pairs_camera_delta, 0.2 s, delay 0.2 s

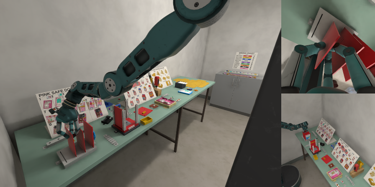R -359 212 658, -4 95 32, 68 -21 71, 6, tips 0 -15 153, 5 3 152, -11 6 153. Base. Camera 559, 1 -94 -35

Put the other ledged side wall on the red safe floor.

position x=+1 y=+1 z=+0 rotation rx=-0.1 ry=+0.1 rz=-0.2 grip=-6 thumb thumb_x=+0 thumb_y=+15 thumb_z=-7 index index_x=-12 index_y=-7 index_z=-9 middle middle_x=+18 middle_y=-10 middle_z=-10 | base forward=+0 left=+0 turn_left=+0.0
